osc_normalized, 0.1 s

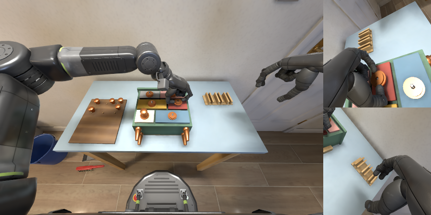R 381 -345 229, 0 0 -100, 94 33 0, 55, tips 15 12 125, 24 81 125, 6 82 125, -10 40 66, -22 39 59. L 430 -70 111, -8 -2 -100, -26 97 0, 17, tips 17 -24 107, 19 -67 108, 6 -45 63, -10 -43 56, -22 -42 51. Base. Head 0 46. Camera 134 -2 467, 60 0 -80, 0 -100 0

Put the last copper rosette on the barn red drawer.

[0.000, 0.000, 0.000, 0.000, 0.000, 0.000, -0.14, 0.000, 0.000, 0.000, 0.000, 0.000, 0.000, 0.000, 0.000, 0.000, 0.000, 0.000, 0.000, 0.000, 0.000, 0.000, 0.000, 0.000, -0.026, 0.000, 0.000, 0.000, 0.96, 0.000, 0.000, 0.000, 0.000, 0.000, 0.000, 0.000, 0.000, 0.000, 0.000, 0.000, 0.000, 0.000, 0.000, 0.000, 0.000, 0.000, 0.000, 0.000, 0.000]
